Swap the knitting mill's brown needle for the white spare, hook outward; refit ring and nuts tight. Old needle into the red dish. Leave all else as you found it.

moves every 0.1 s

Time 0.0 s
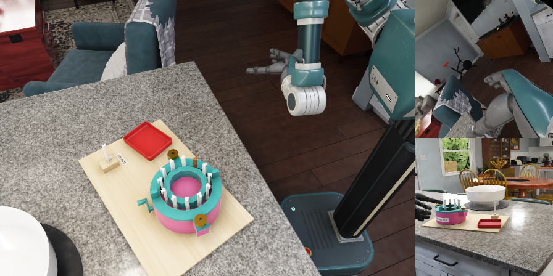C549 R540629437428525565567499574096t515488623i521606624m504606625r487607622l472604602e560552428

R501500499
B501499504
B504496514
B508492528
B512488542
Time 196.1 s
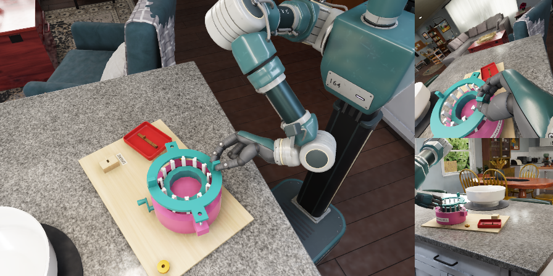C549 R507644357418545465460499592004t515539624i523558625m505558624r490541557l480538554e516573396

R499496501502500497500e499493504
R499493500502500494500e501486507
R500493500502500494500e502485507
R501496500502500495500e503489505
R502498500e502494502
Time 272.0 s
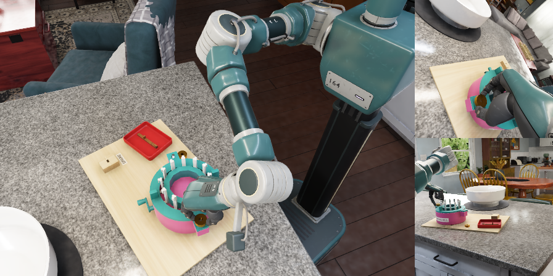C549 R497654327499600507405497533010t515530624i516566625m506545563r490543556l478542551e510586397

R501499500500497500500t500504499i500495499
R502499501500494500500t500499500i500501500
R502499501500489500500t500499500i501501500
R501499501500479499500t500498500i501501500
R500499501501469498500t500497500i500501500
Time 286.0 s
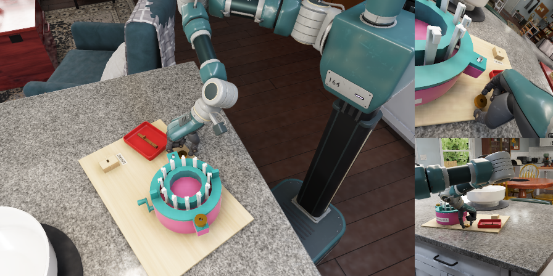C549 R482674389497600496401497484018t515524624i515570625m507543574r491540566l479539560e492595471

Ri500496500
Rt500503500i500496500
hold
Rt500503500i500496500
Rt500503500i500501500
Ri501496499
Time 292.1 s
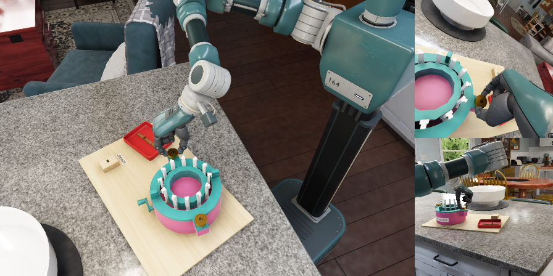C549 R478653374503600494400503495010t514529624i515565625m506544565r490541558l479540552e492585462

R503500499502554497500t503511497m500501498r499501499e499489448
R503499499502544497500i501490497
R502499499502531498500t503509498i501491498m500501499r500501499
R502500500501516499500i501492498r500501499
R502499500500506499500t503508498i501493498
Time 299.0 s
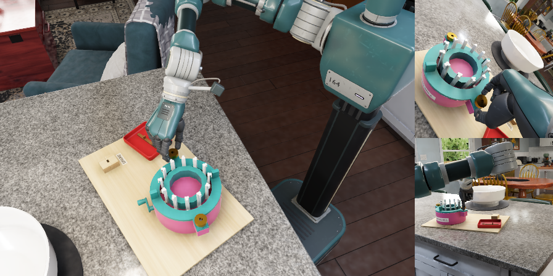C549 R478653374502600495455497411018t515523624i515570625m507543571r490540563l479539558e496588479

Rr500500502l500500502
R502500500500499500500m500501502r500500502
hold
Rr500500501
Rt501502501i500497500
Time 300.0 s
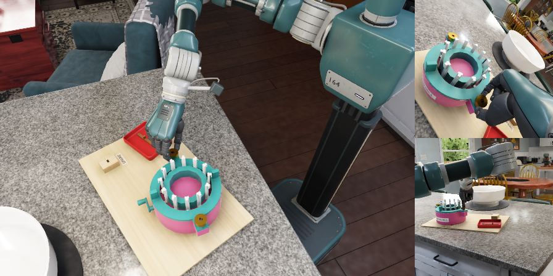C549 R478653374503600495450497413011t515529624i515566625m507544573r490540565l479539559e496588479

R502499500501534498500t501512497i502486496m500500497r500500497l501500497
R502500500502544498500t502512497i502486496m500500497r500500497
R502499500502550498500m500500497r500500497l500500498
R502499500501553497500t502511497i501488496m500500497r500500497l500500498e493487457
R502499500501554497500t502510497i501489497m500500497r500500497l500500498
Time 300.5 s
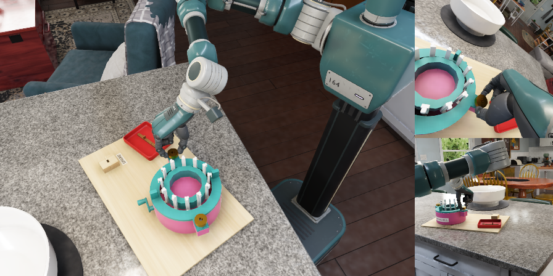C549 R478653374503600494403502478010t515529624i516565625m507544568r490540560l479540555e493585466

R502499500502555497500t502509498i501490498m500500497r500501497l500501498
R503499499502553497500m500500497l500501498e499492449
R503499499501542498500m500500497r500501498l500501498
R502499500501529498500t502508498i501492498l500501498
R502500500501515499500t502505499i500494499m500501499r499501499
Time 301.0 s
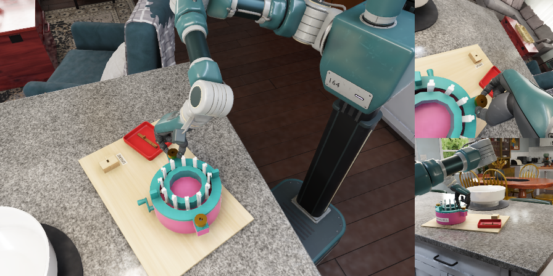C549 R478653374502600495413505549011t515529624i516565625m507544564r490541557l478541552e492582445

R502500500t502503499i500495499m500500501r499501500l501500500
Rt501503499i500497499m500500502r500501502l501499502
R502499500500500499500t500502499i500497499m499499504r500500503l500499503
Rt500501500i500498500m499499504r500499503l500499503
Rt501505499i501494499r500499502
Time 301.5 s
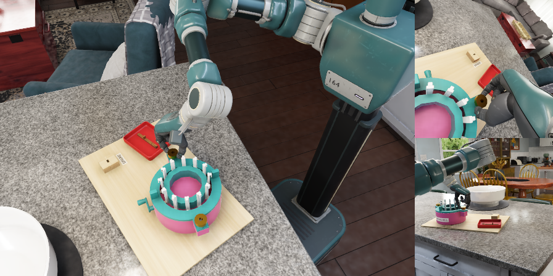C549 R478653373503600495414505550011t516529624i515566626m506543568r490541561l478540555e492582443

Rm500500501
R502500500500499500500t500502499i500498499m500501499r500501499l500500499
R502500500500497500500t500499500i500501500
R502500500500494501500t500498500i500502500m500500499
R501500500499489501500t500497500i500502500
R501500500499478501500t500497500i500502500e500497519
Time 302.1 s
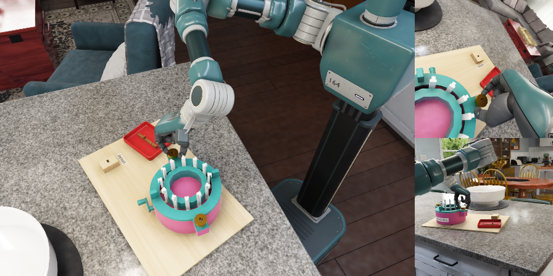C549 R478653373503600495408505539015t516526624i515569625m506544567r490542559l478540554e492582445

R501499501499467502500t500497500i500502500
R501498501499456503500m500500503r500500502l500500502
R501499501499450503500m500500505l500500503
R501500500498448503500t500499501m500500505r500500503
R501499499498448503500m500499503e507511547
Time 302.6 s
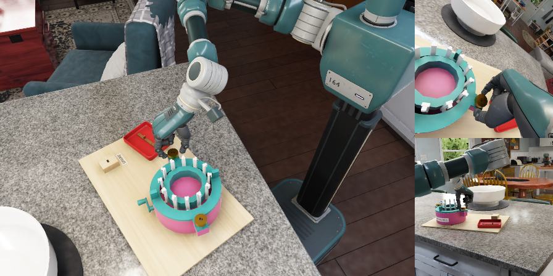C549 R478654374503600495409501459019t516523625i515571626m506543572r490542562l478540557e493584466

R501499499498451503500m500500502r500500502l501500502
R501499499498454503500m500501502r500500502
R501499500498461503500
R500499500498470502500r500499501l500499501
R500499499499481501500r500499501
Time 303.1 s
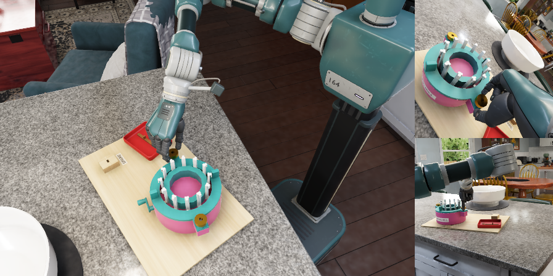C549 R478653374503600495455497411019t516523625i515571626m506544574r490541565l478539559e496589479

hold
Rr500499501
hold
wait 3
R502500501
hold
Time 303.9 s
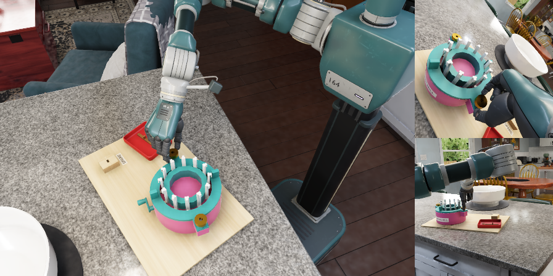C549 R478653374503600495459497409019t516523625i515571626m506544574r490540566l478539559e496589480

hold
hold
Rt500505500i500496500
R501499499500501500500i500495500
R501499499500504500500t500503499i500498499
R502499500500508500500t500508498i500493498m500500499r500500499l501500499
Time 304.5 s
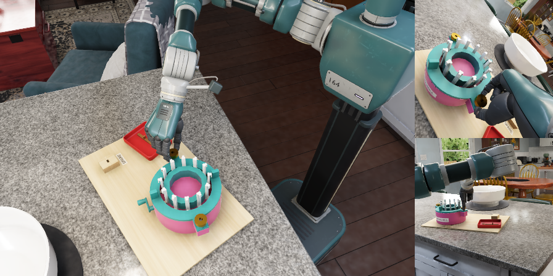C549 R477653374503600495457497410013t516527625i516568625m506544574r490540566l478539559e496589480

R502500500501520499500t500513497i501489497m500500497r500500497l501501497e498501496
R502500500501533498500t501515496i502486497
R502499500501543497500m500500497r500500497l501500497
R502499500501549497500m500500497r500500497l500500498
R502500499502553497500t502512497m500500497r500500497l500500498
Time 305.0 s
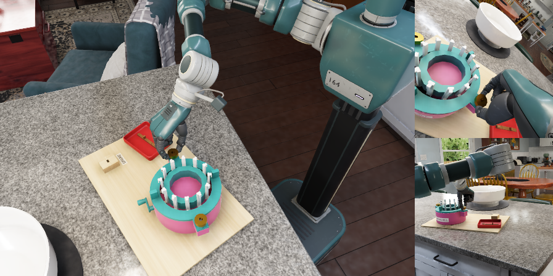C549 R478653374503600495414500449010t515530624i516566625m506544570r490540562l479539555e493588472

R502499499502554497500t502510497i500490497m500500497r500500497l500500498
R502500499502555497500t502508498i500492498m500500497r500501497l500501498e495491448
R502500500502554497500t502507499i500495499m500500497l500501498e499489450
R502499500501543498500t502506498i500496499
R502499500501531498500t502505499i500497500r499502500l500501500
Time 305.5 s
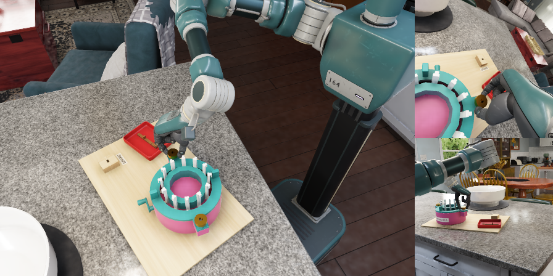C549 R478653373502600495407504537011t514529625i515566625m506544565r490541558l478541552e492583448

R502500500501517499500t502504499i500498500m500500501r499501501l500500501
Rt502505499i500497499m500500502l500500502
Rt502504499i501498499m500500503r500500502
Rt501503499i500498499m500500503r500499502l501499502
Rt501504499
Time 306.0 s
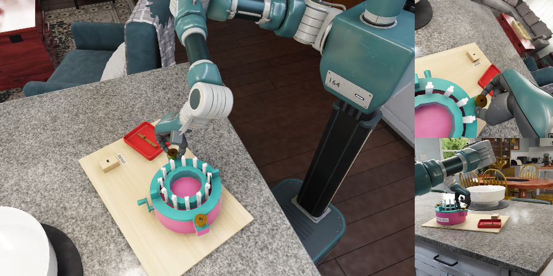C549 R478653374502600495414504550012t515528624i515566625m506544568r490541560l478540554e492584444

R501499500500499499500t500502500i500499500m500500499r500500499l500500499
R502499500500498500500t500499500i500500501m500500498
R502499500499494500500i500501500
R502499500499489501500t500498500i500502500
R501499501499479501500t500497500i500502500e500498518
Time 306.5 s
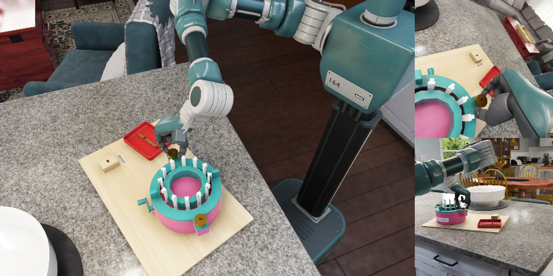C549 R478653374503600495410505543014t515527624i515568625m507544566r490541559l478540554e492583446

R501499501500468502500t500497500i500503500
R501499500499457503500t500496500i500501500m500500504r500500502l500500502
R501500500499451503500t500498500i500501500m500500506
R501500501498448503500m500500506e505510551
R501499500498448503500m500500502r500500502l500500502
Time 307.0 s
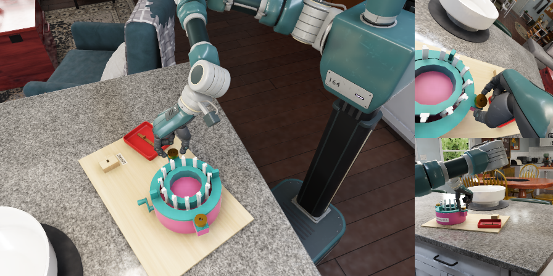C549 R478654374503600496405502470019t515523624i515571625m507543572r490541561l478540555e493585465

R501499500498450503500m500500502
R501500499498453503500r500500502e508506530
R501500499498460503500r500500502l501500502
R500498499498469502500r500500502
R500499500499480501500
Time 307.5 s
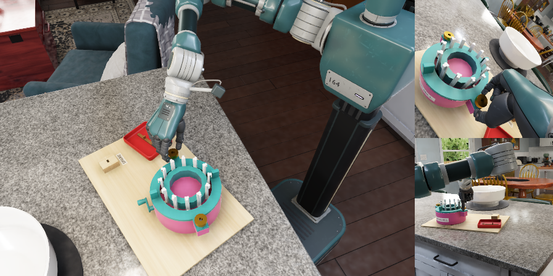C549 R478654374502600495452497412019t515523624i515571625m507543574r490541564l478540558e496588479

Rr500499501l500499501
Rr500499501
Rl501499501
hold
Rt500505500i500495500
hold
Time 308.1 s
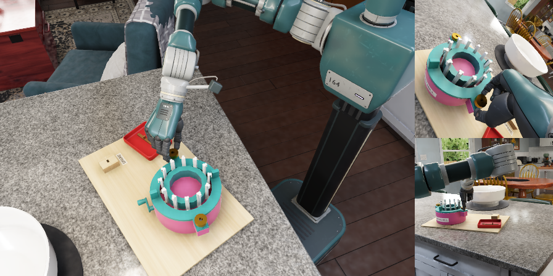C549 R477654374503600495459496409015t515525624i515568625m507543574r490540566l479539560e496589480

R502499500500502500500t500501500i500499500
R502499500500505500500t500505499i500495499l500500499
R503500500501514499500t501510498i501490498m500500497r500500497l500500498
R503500500501527498500t501514496i502485496l501500497e497502492
R502500500501539498500m500500497r500500497
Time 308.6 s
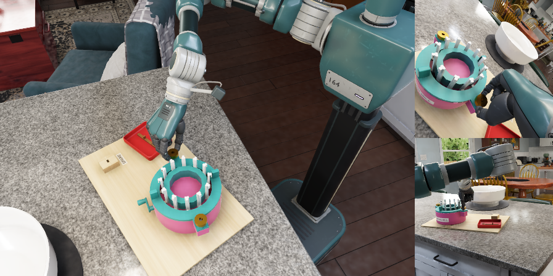C549 R478654374503600495436498424010t514530624i515566625m507543571r490540563l479539557e495589478

R502500500501547498500m500500497r500500497l501501497
R502499499502551497500t502511497m500500497
R502499499502553497500t502512497i502486496m500500497r500500497l500500498
R502499499501554497500m500500497r500501497l500500498e494490450
R502500500501555497500t502512497i501488497m500500497l500500498e498488447
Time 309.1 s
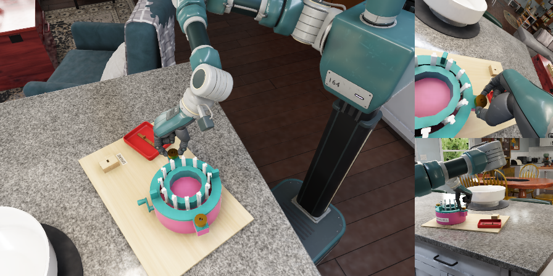C549 R478653374503600494400503505010t514529624i516565625m507544566r490541559l479540554e492585459

R503499500502549497500t503511497i501490497m500500497r500501498l500501498
R503499499502538498500t503510498i501491498r500501498e502494464
R502500500501524498500t502508498i501492498m500501498l500501499
R502499500i501493498r500501499l500501499
Rt502507499i501494499r499501499
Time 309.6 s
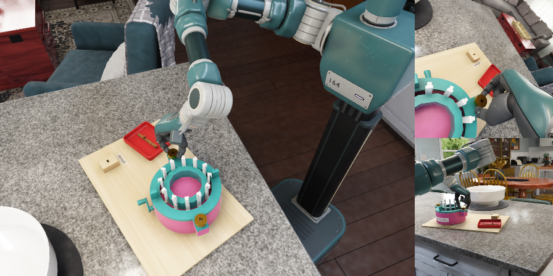C549 R478653374503600495414505550011t515529624i516565625m507545563r490542557l478541551e492582444

R502499500500500500500i500494499r499501500
Rt501508498i500493498m500500501
Rt501506498i500494498
Rt501503499i501497499
R502500500500499500500t500501500i501500500m500500499
R502499499500496500500t500499500i500501500m500500499
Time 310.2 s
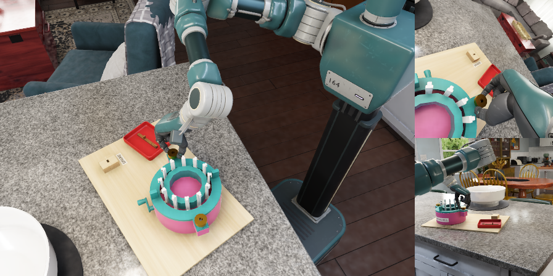C549 R478653374502600495413505550012t515528624i516566625m507545564r490543557l478541551e492582444

R501499499500492500500t500498500i500501500
R501499500499485501500t500498500i500502500
R501500501499473502500t500497500i500502500
R501500501499462502500t500496500i500504500
R501499501499454503500t500496500i500502500m500499504r500499502l500499502
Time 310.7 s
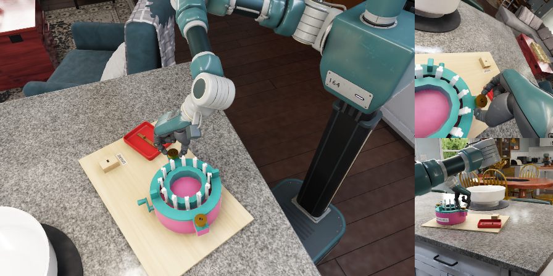C549 R478654374503600495401504515018t515524624i515570625m507545563r490543557l478541551e492583453

R501499500498449503500t500498500m500499507r500498504l500499503e504507549
R501499500498447503500m500499507r500499503l501497504
R501499500499449503500m499500506r500500502l501499505
R501499500498452503500m499500504r501498503
R501500499498456503500r501498504l500501503e507503525
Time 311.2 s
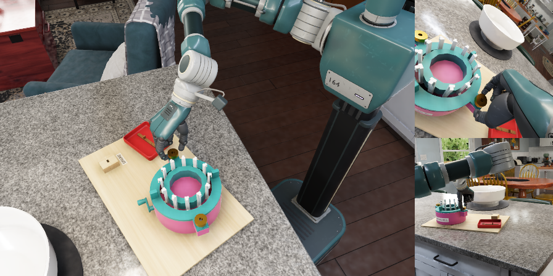C549 R478654374503600496427499432020t515522624i515571625m506543572r490540561l478539557e495588475

R500499499498465502500m500500502r500499503l500500502
R500498499498474502500
R501499499499486501500r500501501
Rr500501501
R502500500500499500500r500501501
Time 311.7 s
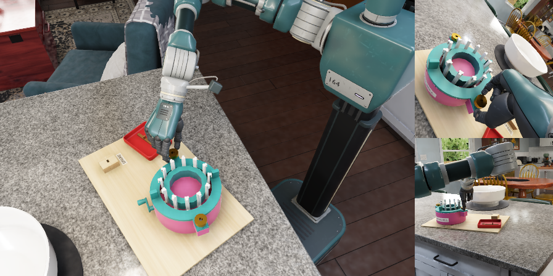C549 R477653374502600495459496409020t515522624i515571625m506543574r490540565l478539559e496588479

R502500500r500500501
hold
Rt500503500i500498500
Rt500505500i500496500
R502500500500502500500t500505500
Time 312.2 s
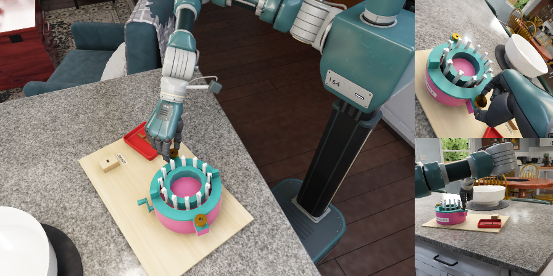C549 R477654374503600495459496409015t515526624i516569625m506543574r490540566l478539559e496588479

R502500500500504500500i500496500
R502499500500508500500t500502500i500498500
R502499500501520499500t500507498i500493498m500501498r500501498l501500499e498504496
R502500500502533498500t501513497i501488497m500500497r500500497l501500497
R502500500501543497500t502513496i502487496m500500497r500500497
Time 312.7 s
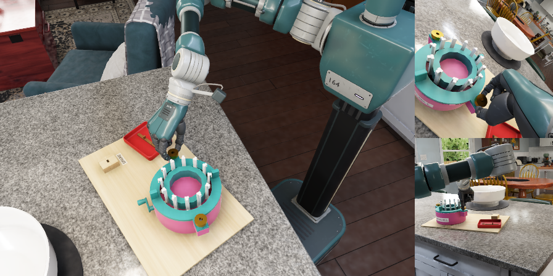C549 R478654374503600495430499429010t514530624i515566625m506543572r490540564l479539557e495589477

R502499500501549497500i502487497m500500497r500500497l501500497
R502499499501553497500t502512497m500500497r500500497
R502499499502554497500m500500497r500500497l500500498e493489450
R502499499502555497500m500500497r500500497l500500498
R503500499502553497500e499490449
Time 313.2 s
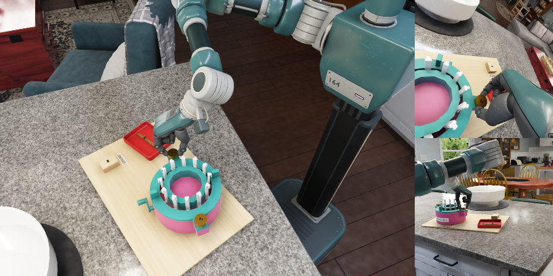C549 R478653374503600495401503515010t514529624i516565625m506543567r491540559l479539554e492584456

R503500500501543498500t502511497i500492498m500500497r500501498l500501498
R502499500501531498500t503509498i500494498m500500497e502495472
R502499500501517498500t503507498i500495498r499501498
Rt502506499i500496499m500501499r499501499l500501499
Rt502508498i501493499r499502499
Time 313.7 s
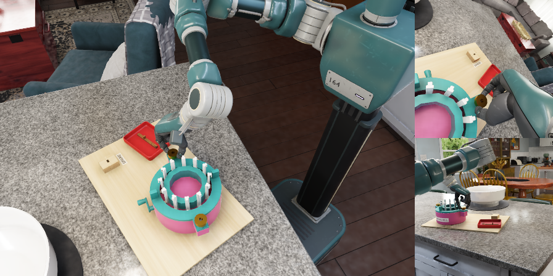C549 R478653374503600495414505550011t515529624i515566625m506544564r490541557l478541552e492582444

Rt502512496i501489497
Rt502513496i502488497
Rt502512497i502490498m500501499
Ri502489497
Rl500501499
R501499499t502511497i501490497r500501499
Rt501510497i500492498
hold
Ri501492498
Rt501505499i501495499
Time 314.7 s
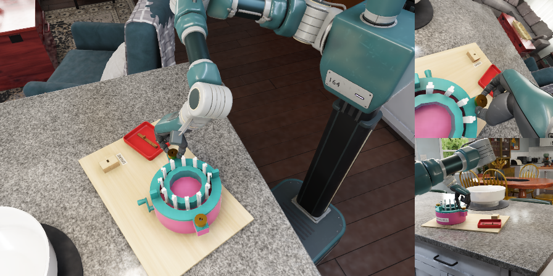C549 R478653373503600495413505550011t515529624i515566625m506545563r490543556l478542551e492582443

R502499500500499500500t501500500i500499500
R502499500500496500500t500499500i500501500
R502499500500493501500t500499500i500501500
R502499500499485501500t500498500i500502500
R501500500499473501500t500497500i500502500
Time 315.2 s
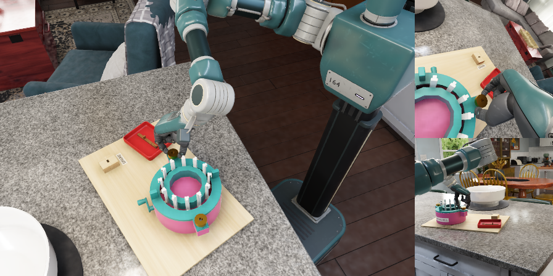C549 R478653373503600495406504535015t515527624i515569625m506545563r490543556l478542551e492582446

R501500501499462502500i500502500
R501499501499454503500
R501499501498449503500t500498500m500499505r500498504l500498503e504507549
R501500500498447503500m500498507r500499503l501497505
R502500500498449503500m500498507r500498506l501498506
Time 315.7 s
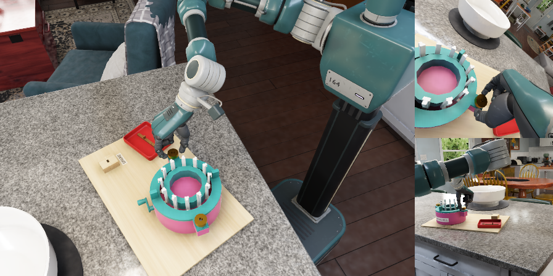C549 R478653374503600495412501453018t515524624i515570625m506543568r490542559l478540554e493584468

R501499500499452503500m500500506r500499504
R501499499498456503500m500500504r500500504l500500504e507505524
R500499499498465502500r500500502l500500502
R500499499498474502500m500500502r500500502
R501499500499486501500l501500501
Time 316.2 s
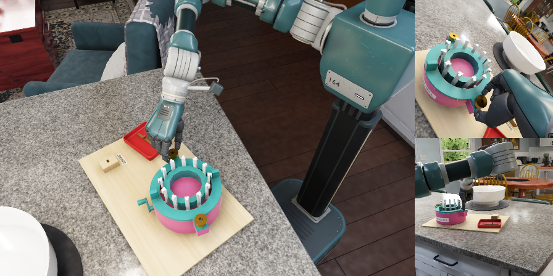C549 R477653374503600495457496410018t515523624i515571625m506543574r490541564l478539559e496588479

Rr500500502
R502499500500499500500r500499501
Rr500499501
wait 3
R502500500
R502501500
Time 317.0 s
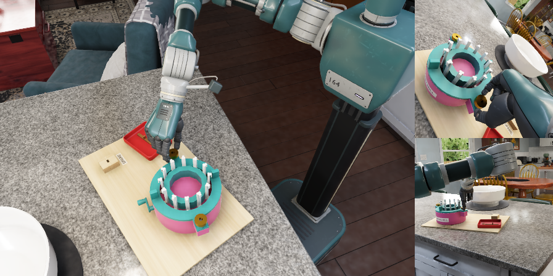C549 R478653374503600495459496409018t515523624i515571625m506543574r490540566l479539560e496588479

hold
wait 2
Rt500505500i500495500
R502499500500501500500
R502499500500504500500t500501500i500498500
R502499500500508500500t501504499i501496499m500500499r500500499l500500499
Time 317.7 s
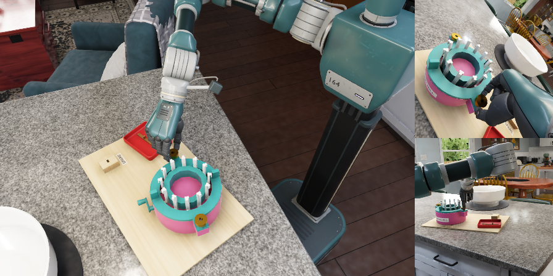C549 R478654374503600495457496410013t515527624i515568625m506543574r490540566l479539560e496588479

R502499500501520499500t501509498i501491498m500500497r500500497l500500498e498502496
R502500500502533498500t502514496i502486496l501500497
R502500500501544497500t501512497m500500497r500500497
R502499500501549497500i502486496m500500497r500500497l501500497
R502499500501553497500m500500497r500500497
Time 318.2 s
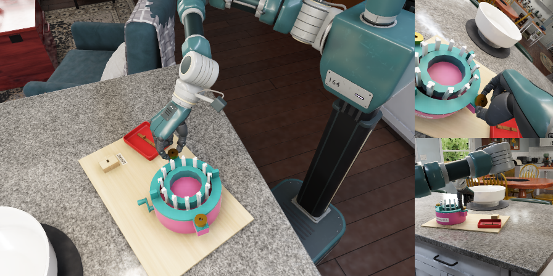C549 R478654374503600495414500450010t515530624i516566625m507543570r490540562l479539556e494587471

R502499499502554497500m500500497r500500497l500500498e494487449
R502499500502555497500t502512497m500500497r500501497l500500498
R502499500502553497500e499491450
R502499500502543498500i501488497m500500497r500501498l500501498
R502499500501531498500e502496472
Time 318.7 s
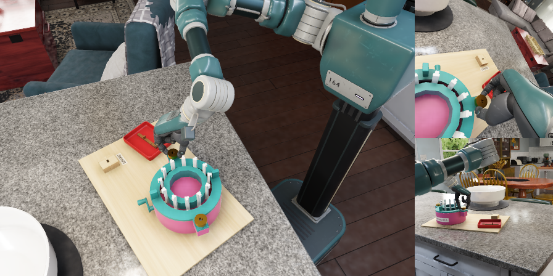C549 R478654374503600495407504537010t514529624i516565625m507543565r490541558l479540553e492582447

R502499500500517499500t502512497i501489497m500501498r500501498
Rt502510497i501491497l500501499
Rt502508498i501493498m500501499r499501499
Rm500501499r499502499l500501499
Rt502511497i501491498
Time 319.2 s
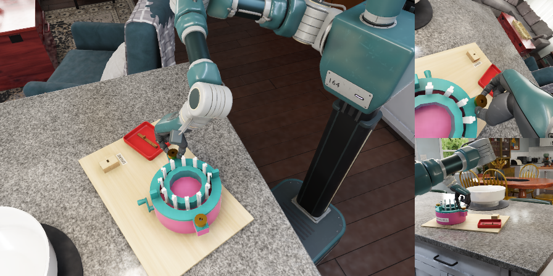C549 R478654374502600495414505550011t515529624i516565625m507545563r490543556l478542551e492581444

Rt501513496i501488497
Rt502514496
hold
Rt502512497
Rt502511497i502490497
Rt501510497i501490498
Ri501491498
R502498499t501506499i501495499
R502498500500499500500t500501500i500499500
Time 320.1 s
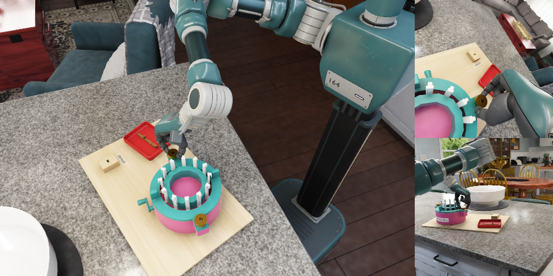C549 R478653373502600495414505550011t515529624i515566625m507545563r490543556l478542551e492581443

R502498500500496500500t500499500i500501500
R502499500500492500500t500498500i500501500
R502499500500485501500t500498500i500502500
R501499500499473502500t500497500i500502500
R501499500499462502500
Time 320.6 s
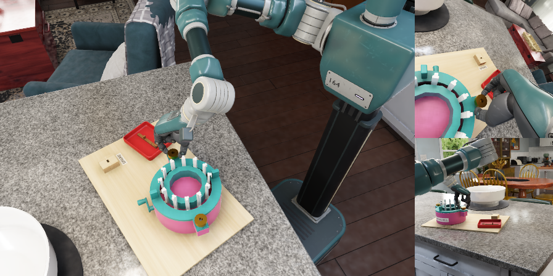C549 R478653373503600495404504529016t515526624i515569625m507545563r490543556l478542551e492581449

R501500501499454503500
R501500501499449503500t500498500m500499502r500499502l500499501e503508549
R501500501499447503500m500499506r500498504l500499504
R501499500498449503500i500501500r501497505l500499503
R501500500498452503500m500500506r500499506l501499505
